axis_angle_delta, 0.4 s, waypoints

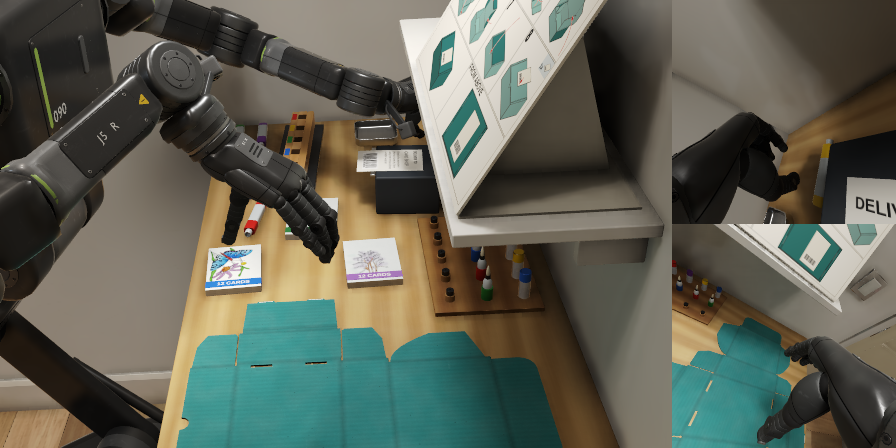R 407 -200 261, 0 0 -100, 100 0 0, 96, tips 15 -12 123, 21 106 124, 4 106 125, -13 107 122, -28 104 102. L 518 490 70, 10 51 -86, -73 -55 -41, 19, tips 15 -23 124, 15 -70 126, 6 -43 74, -10 -40 66, -21 -39 60. Base. Camera 650 -994 807, -18 82 -54, 98 18 -5

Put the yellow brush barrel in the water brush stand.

right position: 0.0 0.0 0.0; rotation: 0.97 -0.19 0.15 0.1
left position: 0.9 0.9 -2.6; rotation: -0.30 -0.20 0.93 22.5; gripper: 1.9; thumb: 0.0 0.0 0.0; index: 0.0 0.0 0.0; middle: 0.0 0.0 0.0; ring: 0.0 0.0 0.0; little: 0.0 0.0 0.0
base: 0.0 0.0 0.0
